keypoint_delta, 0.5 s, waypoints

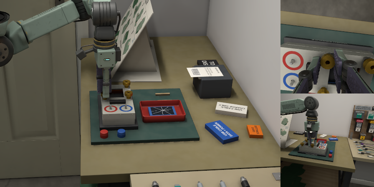R -93 669 1286, 0 100 0, -22 0 97, 22. Camera 767, 1 47 88, 100 -2 0

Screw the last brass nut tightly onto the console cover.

R499500500476500529526500473
